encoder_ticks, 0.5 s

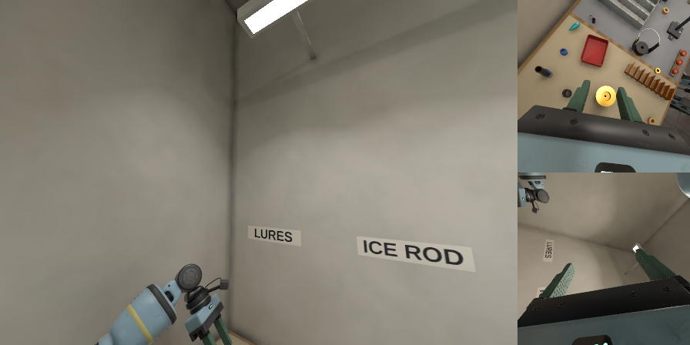R joints 115 41 -69 114 27 25 -51, 429 9 506, -13 89 43, -54 -43 72, 110. L joints 19 67 42 93 97 -99 -51, 412 570 186, 39 -44 -81, -74 -67 1, 49. Torso joints 362. Base. Head 55 -9. Camera 178 70 591, 57 81 16, 82 -58 0
3359,2510,1262,3342,2354,2334,1471,110,2266,2809,2526,3104,3155,921,1465,49,362,0,0,2048,2671,1945

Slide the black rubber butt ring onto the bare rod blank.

3281,2563,1390,3548,2580,1858,1681,110,2254,2809,2543,3103,3128,917,1465,49,363,0,0,2048,2671,1945
